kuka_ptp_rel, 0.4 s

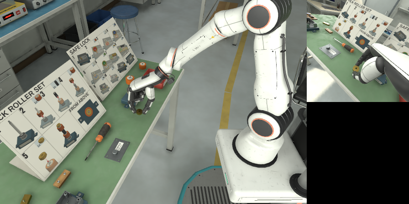R joints 44 15 124 61 44 -106, 525 -221 884, 10 25 -96, 99 -7 8, 10, tips 21 44 176, 22 88 178, 10 63 89, -14 60 80, -31 59 72. Torso joints 482. Camera 463 539 1654, 0 -73 -69, -100 0 0

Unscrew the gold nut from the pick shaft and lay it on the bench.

PTP_REL {A1 5.39, A2 3.02, A3 0.60, A4 2.45, A5 -0.74, A6 5.53}
GRIP(0.0)
SET_thumb({thumb_x 1.0, thumb_y 0.1, thumb_z -0.3})
SET_middle({middle_x 0.1, middle_y 1.0, middle_z -0.7})
